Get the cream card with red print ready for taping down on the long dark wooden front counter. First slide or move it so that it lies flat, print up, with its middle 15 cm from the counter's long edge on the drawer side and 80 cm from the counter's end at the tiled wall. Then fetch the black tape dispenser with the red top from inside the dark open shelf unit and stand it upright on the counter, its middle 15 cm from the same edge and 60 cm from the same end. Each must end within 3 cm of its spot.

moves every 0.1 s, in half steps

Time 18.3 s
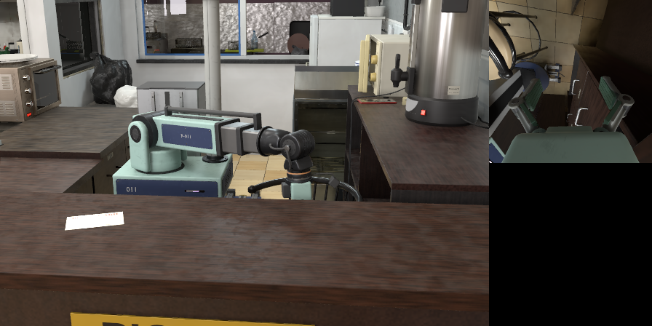C517 R538647590507600494506494400096e515592609

R500500500500500500494
R504484504498500498500
R512462507496498494484
R521434511491498489500
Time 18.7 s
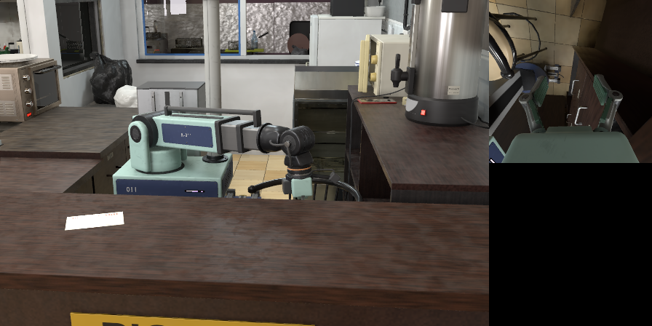C517 R539643591509599493507492401080e515590610

R525414512489496485485
R523394509487496483500
R518380503487498481476
R507372491486500477500
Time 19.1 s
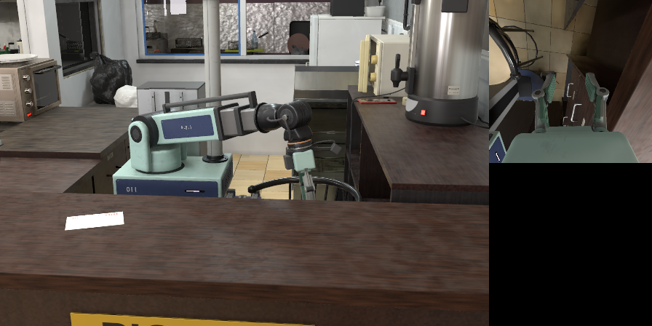C517 R543624592519597485507484402046e513577615

R495370478486502475470
R473376462486506475500
R454386443488510477474
R435406428493514478500
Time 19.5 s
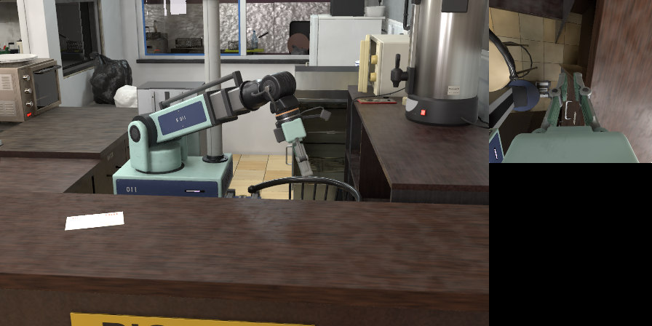C517 R538603585532592477500476403006e504562615

R420426415495518480488
R408448410497522482500
R400466408499522484500
R394480413501522486500
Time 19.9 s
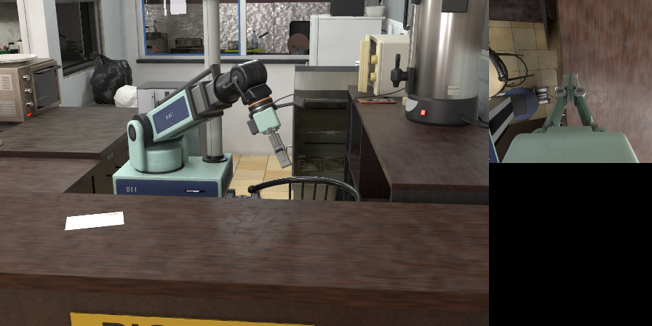C517 R522594570539588472486476404000e489555605

R390492417501522488500
R387500423503524490500
R383506427503524490500
R381510432503524490500
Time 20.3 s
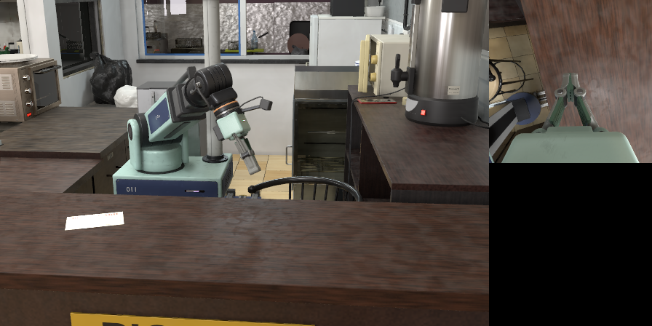C517 R502594556541586469471479406000e472556596

R380512436503522490500
R378514442503522490500
R374516448503524490500
R373520454503524490500
